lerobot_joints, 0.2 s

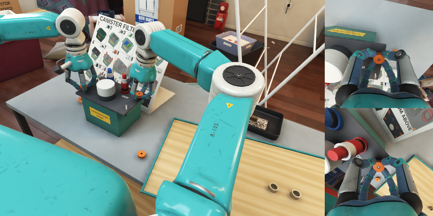R joints 103 33 -76 75 104 -83 163, 526 -25 137, 3 17 -99, -16 -97 -17, 20, tips 0 -17 123, 17 0 122, 0 16 122, -17 0 122. L joints 94 52 -68 96 -81 97 -161, 486 169 137, 0 0 -100, -70 72 0, 20, tips 0 17 122, 16 0 123, 0 -17 122, -17 0 123. Torso joints 310. Base. Camera -12 -280 566, 74 23 -63, 35 -94 6
{"right_j1.pos": 103.2, "right_j2.pos": 32.7, "right_j3.pos": -75.9, "right_j4.pos": 74.7, "right_j5.pos": 104.3, "right_j6.pos": -83.0, "right_j7.pos": 163.1, "right_grip.pos": 16, "right_thumb_x.pos": 0.0, "right_thumb_y.pos": -17.0, "right_thumb_z.pos": 122.6, "right_index_x.pos": 16.7, "right_index_y.pos": 0.0, "right_index_z.pos": 121.8, "right_middle_x.pos": 0.0, "right_middle_y.pos": 16.4, "right_middle_z.pos": 121.8, "right_ring_x.pos": -16.6, "right_ring_y.pos": 0.0, "right_ring_z.pos": 122.2, "left_j1.pos": 94.3, "left_j2.pos": 51.7, "left_j3.pos": -67.8, "left_j4.pos": 95.6, "left_j5.pos": -80.7, "left_j6.pos": 96.6, "left_j7.pos": -161.1, "left_grip.pos": 16, "left_thumb_x.pos": 0.0, "left_thumb_y.pos": 16.6, "left_thumb_z.pos": 122.3, "left_index_x.pos": 16.3, "left_index_y.pos": 0.0, "left_index_z.pos": 122.6, "left_middle_x.pos": 0.0, "left_middle_y.pos": -16.8, "left_middle_z.pos": 122.4, "left_ring_x.pos": -16.9, "left_ring_y.pos": 0.0, "left_ring_z.pos": 122.6, "t1.pos": 309.6, "forward.pos": 0.0, "left.pos": 0.0, "turn_left.pos": 0.0}

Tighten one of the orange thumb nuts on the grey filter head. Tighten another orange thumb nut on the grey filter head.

{"right_j1.pos": 102.6, "right_j2.pos": 32.8, "right_j3.pos": -75.3, "right_j4.pos": 75.2, "right_j5.pos": 103.6, "right_j6.pos": -82.8, "right_j7.pos": 156.3, "right_grip.pos": 15, "right_thumb_x.pos": 0.0, "right_thumb_y.pos": -18.0, "right_thumb_z.pos": 122.6, "right_index_x.pos": 17.7, "right_index_y.pos": 0.0, "right_index_z.pos": 121.8, "right_middle_x.pos": 0.0, "right_middle_y.pos": 17.4, "right_middle_z.pos": 121.8, "right_ring_x.pos": -17.6, "right_ring_y.pos": 0.0, "right_ring_z.pos": 122.2, "left_j1.pos": 95.5, "left_j2.pos": 52.2, "left_j3.pos": -69.8, "left_j4.pos": 95.6, "left_j5.pos": -79.6, "left_j6.pos": 95.3, "left_j7.pos": -154.4, "left_grip.pos": 15, "left_thumb_x.pos": 0.0, "left_thumb_y.pos": 17.6, "left_thumb_z.pos": 122.2, "left_index_x.pos": 17.3, "left_index_y.pos": 0.0, "left_index_z.pos": 122.6, "left_middle_x.pos": 0.0, "left_middle_y.pos": -17.8, "left_middle_z.pos": 122.4, "left_ring_x.pos": -17.9, "left_ring_y.pos": 0.0, "left_ring_z.pos": 122.6, "t1.pos": 310.4, "forward.pos": 0.1, "left.pos": 0.0, "turn_left.pos": 0.0}
